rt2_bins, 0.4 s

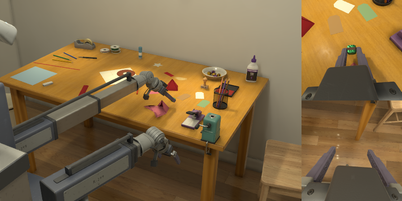R 579 -280 776, 57 0 -82, 0 -100 0, 80. L 1042 -68 800, 61 -33 -72, -48 -88 0, 23. Camera -681 -872 1820, 77 42 -48, 48 -88 1

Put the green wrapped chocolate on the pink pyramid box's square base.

0 128 128 128 128 128 128 0 128 133 130 125 126 128 188
